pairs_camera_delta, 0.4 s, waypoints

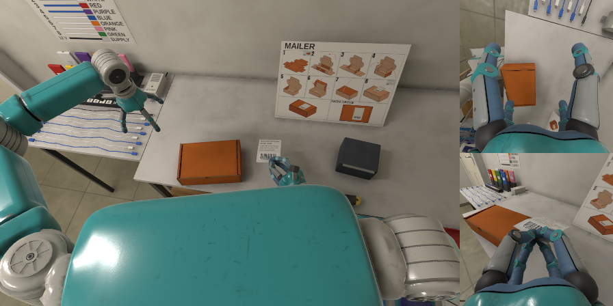R 139 28 807, -50 -62 61, 75 5 66, 0, tips 0 -5 122, 6 0 122, 0 6 123, -6 0 122. L -278 -121 807, 5 40 91, -72 -62 32, 126, tips 0 73 123, 73 0 123, 0 -73 123, -73 0 123. Base. Camera 1653, -13 -47 -87

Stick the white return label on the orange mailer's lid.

R: position x=-95 y=-7 z=+18 rotation rx=-0.7 ry=-1.8 rz=-3.7 grip=+1 thumb thumb_x=+0 thumb_y=+21 thumb_z=-16 index index_x=-28 index_y=+0 index_z=-23 middle middle_x=+0 middle_y=-32 middle_z=-28 ring ring_x=+32 ring_y=+0 ring_z=-29 | L: position x=+44 y=+6 z=+54 rotation rx=+2.2 ry=-1.9 rz=+0.7 thumb thumb_x=+0 thumb_y=+0 thumb_z=+0 index index_x=+0 index_y=+0 index_z=+0 middle middle_x=+0 middle_y=+0 middle_z=+0 ring ring_x=+0 ring_y=+0 ring_z=+0 | base forward=+0 left=+0 turn_left=+0.0
